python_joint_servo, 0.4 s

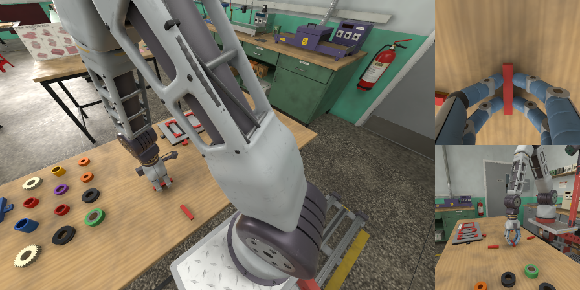R joints -21 32 132 0 16 -157, 646 141 20, -1 0 -100, -100 3 1, 10, tips 18 -12 147, 18 14 147, -18 13 148, -18 -13 147. Torso joints 424. Base. Head -36 47. Camera 270 143 574, 55 -40 -74, -59 -81 0
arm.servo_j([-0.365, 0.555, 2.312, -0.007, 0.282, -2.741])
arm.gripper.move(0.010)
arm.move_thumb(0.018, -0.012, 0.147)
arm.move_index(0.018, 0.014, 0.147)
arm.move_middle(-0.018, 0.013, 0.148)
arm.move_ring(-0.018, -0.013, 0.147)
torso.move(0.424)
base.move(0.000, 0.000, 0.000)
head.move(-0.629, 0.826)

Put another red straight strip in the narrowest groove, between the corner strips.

arm.servo_j([-0.365, 0.546, 2.313, -0.007, 0.291, -2.741])
arm.gripper.move(0.000)
arm.move_thumb(0.018, 0.000, 0.141)
arm.move_index(0.018, -0.003, 0.139)
arm.move_middle(-0.018, -0.004, 0.139)
arm.move_ring(-0.018, 0.004, 0.139)
head.move(-0.627, 0.826)
